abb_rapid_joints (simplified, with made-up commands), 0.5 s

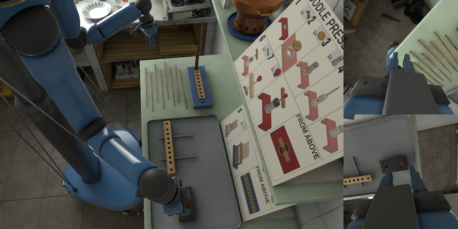R joints 57 2 111 15 -99 -45, 348 -527 154, 34 -5 -94, -13 -99 0, 44. L joints 12 -8 116 -1 -103 11, 391 287 108, 8 4 -100, 39 -92 0, 16. Torso joints 831. Base. Camera 278 -732 978, 11 55 -83, 97 -23 -2
T_ROB_R: MoveAbsJ [57.4,2.2,110.7,15.3,-99.4,-45.4], v10, fine, tool0;
T_ROB_R: g_MoveTo 44.5;
T_ROB_L: MoveAbsJ [12.2,-8.0,115.5,-1.0,-102.5,10.5], v10, fine, tool0;
T_ROB_L: g_MoveTo 16.0;
Set_torso [830.9];
Set_base [0.0,0.0,0.0];

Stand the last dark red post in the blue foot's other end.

T_ROB_R: MoveAbsJ [56.0,1.8,103.8,14.6,-91.8,-45.5], v100, fine, tool0;
Set_base [0.0,-0.1,0.0];
